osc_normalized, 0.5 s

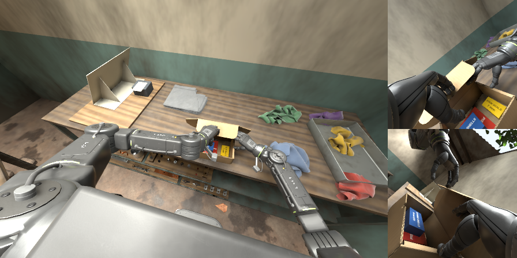R 514 -86 912, 35 62 -70, 32 62 71, 73, tips 13 3 104, 18 88 105, 4 89 105, -10 90 103, -23 87 86. L 461 10 988, 31 -20 -93, -90 25 -35, 43, tips 13 -11 104, 18 -68 105, 4 -65 105, -10 -66 101, -23 -70 92. Base. Head 15 53. Camera 121 17 1487, 59 15 -79, 25 -97 0

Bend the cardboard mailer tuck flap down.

[0.007, 0.000, 0.006, 0.000, 0.000, 0.000, -1.00, 0.004, 0.001, -0.004, 0.000, 0.000, 0.000, 0.000, 0.000, 0.000, 0.000, 0.000, 0.000, -0.017, 0.010, -0.012, -0.036, 0.024, 0.128, -0.151, 0.066, -0.008, -0.07, 0.000, 0.000, 0.000, 0.000, 0.000, 0.000, -0.002, -0.015, 0.000, 0.000, 0.000, 0.000, 0.000, 0.000, 0.000, 0.000, 0.000, 0.000, 0.000, 0.000]
